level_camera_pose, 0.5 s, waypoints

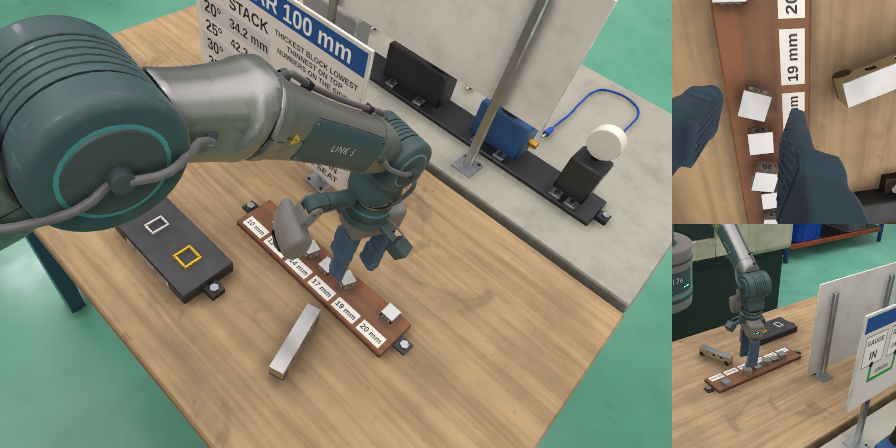R 89 669 441, -13 99 -6, -89 -14 -44, 44. Camera 742, 10 78 62, 99 -12 0
R522667360487599494411486456044

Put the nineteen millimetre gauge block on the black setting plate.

R524678361
